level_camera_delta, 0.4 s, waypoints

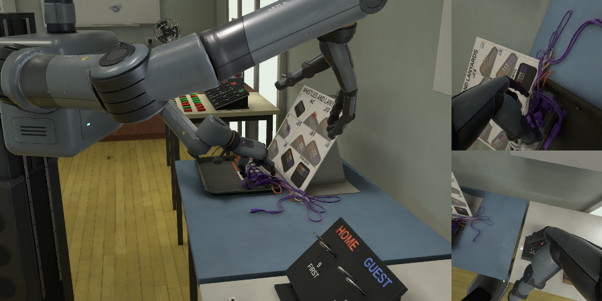R 146 172 824, -57 75 35, 79 61 0, 96, tips 17 -13 122, 29 106 123, 6 107 125, -18 107 121. L 100 509 1398, 20 87 46, -98 19 8, 49, tips 17 -2 124, 28 -90 125, 6 -44 75, -13 -41 67. Base. Camera 558, 0 30 95, 100 1 0

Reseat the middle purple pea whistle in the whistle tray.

R500500500t500500500i500500500m500500500r500500500 L500511500500500500499t500500500i500500500m500500500r500500500 B500500500
